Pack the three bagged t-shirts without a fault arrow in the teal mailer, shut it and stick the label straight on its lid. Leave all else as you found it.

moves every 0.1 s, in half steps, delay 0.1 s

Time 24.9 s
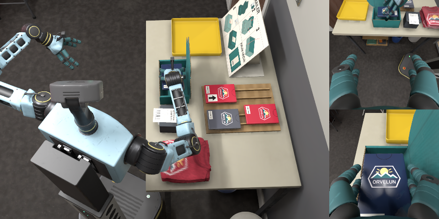C560 R496852507498572569600499504097t519443631i519557631m481560630r481440630e510830395 L381810506565576502504500400112t519566631i519434631m481434631r481566631e305774439

hold
R504498499501500502500
R503498498
hold
hold
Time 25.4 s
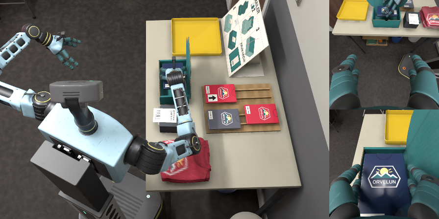C560 R497852507497572569600500504097t519443631i519557631m481560630r481440630e510829395 L381810506566576502504500400112t519566631i519434631m481434631r481566631e305774439

hold
R500520497500502500500
R500542500500504500500
R500566500e488512494
R500578500e489514491
R500582497e489514491
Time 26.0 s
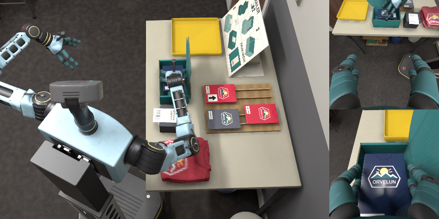C560 R497861508498572569600500502097t519443631i519557631m481560630r481440630e508831394 L381810506566576502504500400112t519566631i519434631m481434631r481566631e305774439

R499578496
R499560496
R499542496
R499524496
hold
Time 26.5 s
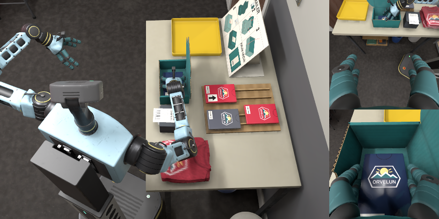C560 R497873508498572569600500502097t519443631i519557631m481560630r481440630e506834393 L381810506566576502504500400112t519566631i519434631m481434631r481566631e305774439

hold
hold
hold
Rt500494500i500506500m500503501r500497501
Rt500491500i500509500m500507501r500493501
Rm500507501r500492501
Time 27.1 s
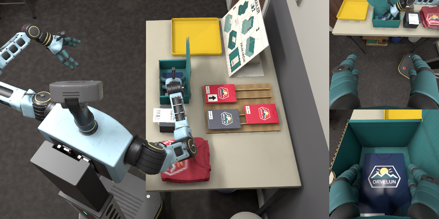C560 R497873507499572569600500502107t519438631i519561631m481564631r481437631e506834393 L381810506566576502504500400112t519566631i519434631m481434631r481566631e305774439

R502500499r500494500
Rm500504500r500495499
Rt500498499m500504499r500495498
Rt500497499i500502500m500504498r500494497
Rm500505497
